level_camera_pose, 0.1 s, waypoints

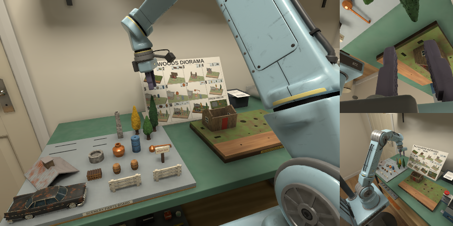R -71 159 628, 16 99 -2, 15 0 99, 29. Base. Camera 370, -1 39 92, 100 3 0
R482540407516599498515500599029 B500500500

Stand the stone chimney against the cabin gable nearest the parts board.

R476540406515599499507500600029
